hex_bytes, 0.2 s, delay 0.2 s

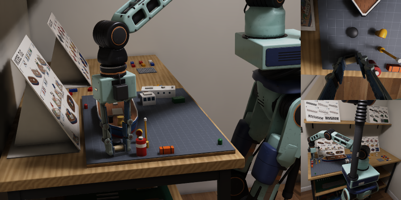R -101 460 1193, 0 100 0, 90 0 44, 35. Base. Camera 1321, -1 28 96, 100 4 0

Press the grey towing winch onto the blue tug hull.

84D81B67D7FC7FF81EFFF800800800
